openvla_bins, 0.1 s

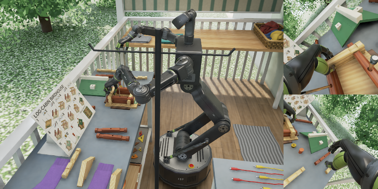R -162 -349 1916, -19 89 42, -89 2 -45, 36, tips 15 21 125, 24 72 125, 7 73 125, -10 41 66, -21 39 60. L -217 -11 1674, 2 85 53, 99 7 -15, 22, tips 15 -28 124, 24 -65 125, 6 -66 125, -10 -43 56, -22 -41 51. Base. Camera 942, -3 -85 -53

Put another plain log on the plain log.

128 128 128 128 128 128 97 128 128 128 128 128 128 128 128 128 128 128 128 128 128 128 128 128 128 128 128 128 92 128 132 128 129 125 128 128 125 128 128 128 130 128 128 130 128 128 128
